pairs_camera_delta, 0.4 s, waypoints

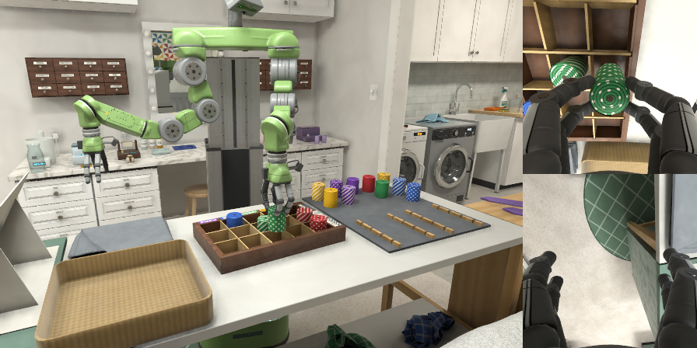R -630 2 1341, 1 96 27, 22 26 -94, 126, tips 18 -74 147, 18 74 147, -18 74 147, -18 -74 147. L 48 107 1071, 1 96 27, 45 23 -86, 35, tips 18 25 146, 18 -25 146, -18 -25 146, -18 25 146. Base. Camera 535, -1 -96 -27

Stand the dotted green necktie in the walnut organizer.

R: position x=+0 y=+0 z=+0 thumb thumb_x=+0 thumb_y=+0 thumb_z=+0 index index_x=+0 index_y=+0 index_z=+0 middle middle_x=+0 middle_y=+0 middle_z=+0 ring ring_x=+0 ring_y=+0 ring_z=+0 | L: position x=+0 y=+57 z=+16 rotation rx=+0.1 ry=+0.0 rz=-0.1 grip=-15 thumb thumb_x=+0 thumb_y=-8 thumb_z=-2 index index_x=+0 index_y=+11 index_z=-3 middle middle_x=+0 middle_y=+11 middle_z=-3 ring ring_x=+0 ring_y=-12 ring_z=-3 | base forward=+0 left=+0 turn_left=+0.0
